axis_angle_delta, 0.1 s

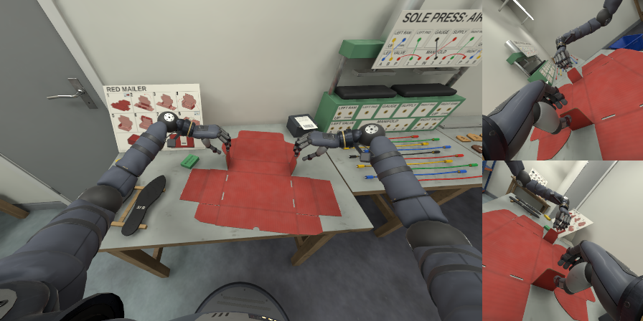R 605 -182 103, 8 44 -89, 15 88 45, 22, tips 15 28 124, 21 65 125, 4 66 125, -12 66 122, -28 68 109. L 609 131 102, 7 -44 -89, -13 88 -45, 23, tips 15 -28 124, 21 -66 125, 4 -65 126, -12 -66 122, -28 -68 109. Base. Head 6 46. Camera 132 8 544, 69 7 -72, 10 -99 0

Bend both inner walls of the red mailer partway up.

right position: -3.7 -3.3 0.3; rotation: -0.91 0.17 0.38 3.9; gripper: 2.2; thumb: 0.0 0.0 0.0; index: 0.0 0.1 0.0; middle: 0.0 -0.1 0.0; ring: 0.0 0.1 0.0; little: 0.0 0.0 0.0
left position: -3.6 3.4 0.3; rotation: 0.97 0.10 -0.24 4.1; thumb: 0.0 0.0 0.0; ring: 0.0 -0.1 0.0; little: 0.0 0.0 0.0
base: 0.0 0.0 0.0
